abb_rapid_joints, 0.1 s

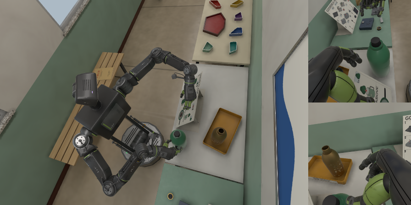R joints 68 23 -59 107 46 -72 92, 522 59 350, 3 68 -74, 100 -7 -2, 41, tips 15 8 124, 15 86 125, 7 44 74, -10 41 66, -21 39 59. L joints 109 75 -98 91 129 -75 -25, 436 327 364, -24 -24 -94, -69 72 -1, 76, tips 16 -1 124, 24 -92 125, 6 -93 125, -10 -40 66, -21 -39 60. Torso joints 441. Base. Camera 701 -77 1327, -40 28 -87, 83 52 -21
T_ROB_R: MoveAbsJ [68.5,23.3,-58.5,107.2,45.9,-71.8,91.7], vmax, fine, tool0;
T_ROB_R: g_MoveTo 41.5;
T_ROB_R: Set_thumb [14.9,8.3,124.4];
T_ROB_R: Set_index [15.3,85.7,125.3];
T_ROB_R: Set_middle [6.6,43.9,73.9];
T_ROB_R: Set_ring [-9.8,40.7,65.6];
T_ROB_R: Set_little [-21.1,38.7,59.0];
T_ROB_L: MoveAbsJ [108.8,75.0,-98.0,91.3,129.0,-75.2,-24.8], vmax, fine, tool0;
T_ROB_L: g_MoveTo 76.4;
T_ROB_L: Set_thumb [15.6,-1.1,124.3];
T_ROB_L: Set_index [23.7,-92.4,125.1];
T_ROB_L: Set_middle [6.2,-92.5,124.9];
T_ROB_L: Set_ring [-9.9,-39.7,66.0];
T_ROB_L: Set_little [-20.9,-38.8,59.7];
Set_torso [441.4];
Set_base [0.0,0.0,0.0];

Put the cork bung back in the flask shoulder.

T_ROB_R: MoveAbsJ [71.3,24.9,-57.9,104.5,50.1,-70.7,88.9], vmax, fine, tool0;
T_ROB_R: Set_thumb [14.9,8.4,124.4];
T_ROB_R: Set_index [15.3,86.5,125.4];
T_ROB_R: Set_middle [6.6,43.9,74.3];
T_ROB_R: Set_ring [-9.9,40.8,65.6];
T_ROB_R: Set_little [-20.8,38.9,59.7];
T_ROB_L: MoveAbsJ [109.0,75.0,-97.9,91.2,129.1,-75.4,-24.7], vmax, fine, tool0;
T_ROB_L: g_MoveTo 76.2;
T_ROB_L: Set_thumb [15.7,-1.2,124.4];
T_ROB_L: Set_ring [-10.0,-39.9,65.7];
T_ROB_L: Set_little [-20.6,-38.6,59.7];
Set_torso [439.9];
Set_base [-0.1,0.1,0.0];
